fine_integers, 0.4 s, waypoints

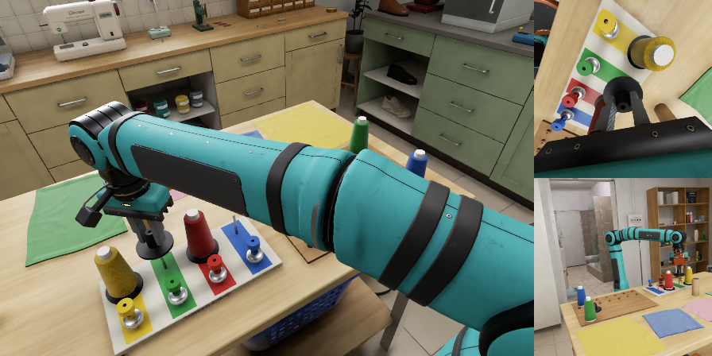R 533 96 117, 0 0 -100, 84 54 0, 25. Camera 68 211 579, 58 -53 -63, -71 -71 -6
53335,9625,11673,-15071,-27539,22,2541

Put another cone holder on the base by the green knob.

53320,9583,10549,-15075,-27542,20,1561
